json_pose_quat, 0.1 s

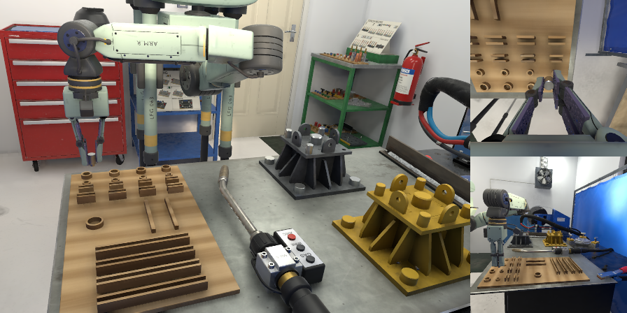R 493 -329 97, 0 0 -100, -1 -100 0, 16. Base. Camera 1265 -314 432, -84 36 -40, 36 93 8
{"arm": {"position": [0.493, -0.329, 0.097], "rotation": [0.002, 1.000, -0.004, 0.002], "gripper": 0.016}, "base": [0.000, 0.000, 0.000]}

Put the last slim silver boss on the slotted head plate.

{"arm": {"position": [0.503, -0.277, 0.117], "rotation": [0.001, 1.000, -0.004, 0.000], "gripper": 0.000}}
